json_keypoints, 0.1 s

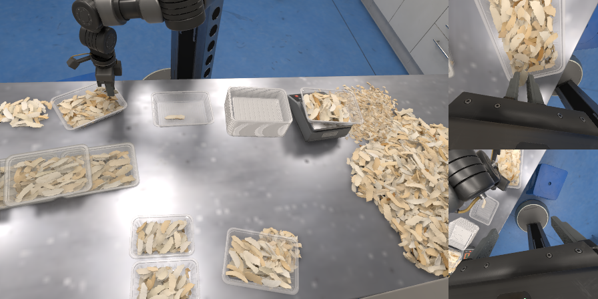R 412 51 418, 0 0 -100, 0 -100 0, 110. L 537 140 88, -1 1 -100, -73 -69 0, 16. Camera 978 745 892, -51 -20 -84, -56 81 16
{"right": {"points": [411.9, 51.5, 537.5, 411.8, 116.3, 417.4, 411.9, -13.7, 417.6]}, "left": {"points": [538.0, 138.7, 207.5, 523.7, 127.2, 87.6, 550.1, 152.1, 87.5]}}

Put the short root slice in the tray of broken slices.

{"right": {"points": [411.8, 51.8, 537.8, 411.7, 116.7, 417.8, 411.8, -13.3, 417.9]}, "left": {"points": [565.6, 107.2, 187.8, 552.5, 95.5, 67.7, 579.0, 119.9, 67.8]}}
